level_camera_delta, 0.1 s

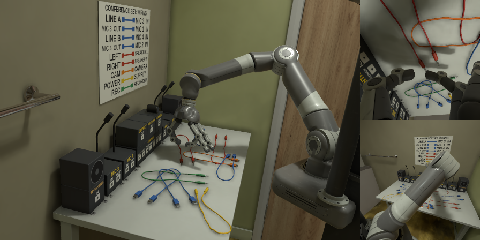R 48 501 1215, -6 98 -16, 89 -2 -46, 22, tips 0 -24 158, 30 125 157, 0 22 160, -30 124 157. Camera 574, 2 30 95, 100 -7 0

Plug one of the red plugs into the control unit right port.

R500503499500495499500t500500500i500500501m500500500r500501500
